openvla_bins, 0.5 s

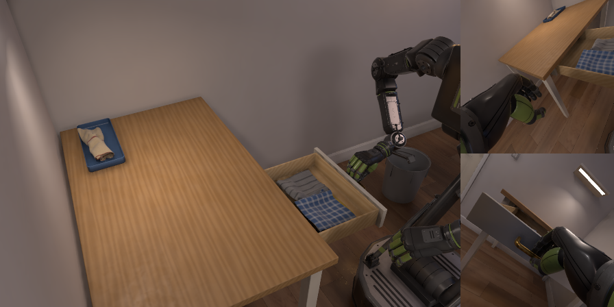R 474 100 1429, -50 83 24, -69 -22 -69, 6, tips 16 35 124, 21 56 126, 5 55 125, -13 54 122, -28 52 109. L 450 255 985, -7 64 76, 99 15 -3, 24, tips 15 -27 124, 21 -66 125, 4 -67 126, -12 -67 121, -28 -69 109. Base. Camera 1672, -4 -80 -60

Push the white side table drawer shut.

113 132 123 128 128 128 0 128 128 128 128 128 128 128 128 128 128 128 128 128 128 128 128 128 128 128 128 128 66 128 128 128 128 128 128 128 128 128 128 128 128 128 128 128 128 128 128
